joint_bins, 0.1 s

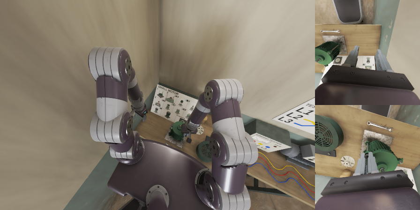R joints -25 42 12 126 25 -1 -18, 327 -63 193, 1 0 -100, -31 95 0, 9. L joints 18 4 30 130 0 15 -34, 285 264 298, 0 0 -100, 28 96 0, 50. Torso joints 902. Base. Camera 10 29 946, 52 21 -83, 38 -92 0

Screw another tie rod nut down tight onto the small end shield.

129 118 145 118 149 130 151 22 128 128 128 128 128 128 128 137 128 128 128 128
